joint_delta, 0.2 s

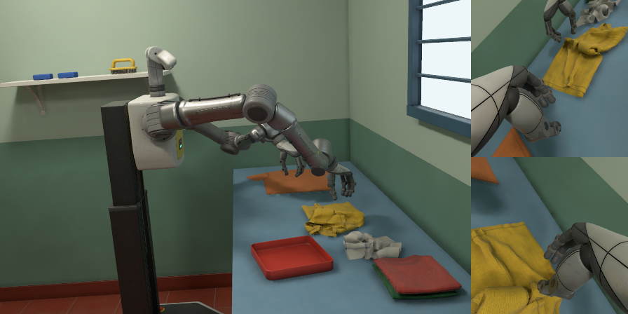R joints 94 45 -132 80 -1 2 121, 754 -150 907, 3 2 -100, 82 58 4, 40, tips 14 23 134, 25 79 135, 7 79 135, -11 79 131. L joints 40 40 -46 122 36 -80 41, 599 102 940, 0 0 -100, -87 50 0, 35, tips 14 -25 134, 25 -76 135, 6 -77 135, -12 -77 131. Torso joints 753. Base. Camera 363 -1894 1482, 0 98 -22, 100 -1 -7

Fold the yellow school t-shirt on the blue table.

R523482476530519458530501t500499500i500500500m500500500r500500500 L501515520466508518490501t500500500i500500500m500500500r500500500 B500500500
